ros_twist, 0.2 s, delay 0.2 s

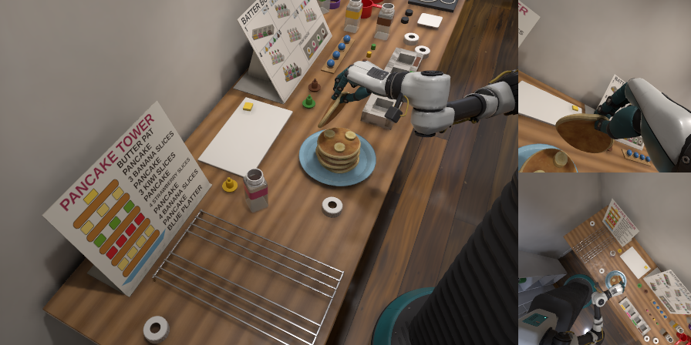R 395 -447 1086, 40 -41 -82, 58 -58 57, 0, tips 15 36 126, 24 51 126, 6 51 127, -10 40 64, -22 39 58. Base. Camera 667 312 1760, -5 -63 -77, -99 13 -4

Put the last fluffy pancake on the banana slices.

twist: {linear: {x: -0.015, y: 0.022, z: -0.103}, angular: {x: 0.00, y: 0.00, z: 0.00}}
gripper: {position: 0.000}
thumb: {thumb_x: 0.000, thumb_y: 0.000, thumb_z: 0.000}
index: {index_x: 0.000, index_y: 0.000, index_z: 0.000}
middle: {middle_x: 0.000, middle_y: 0.000, middle_z: 0.000}
ring: {ring_x: 0.000, ring_y: 0.000, ring_z: 0.000}
little: {little_x: 0.000, little_y: 0.000, little_z: 0.000}
cmd_vel: {linear: {x: 0.000, y: 0.000}, angular: {z: 0.00}}
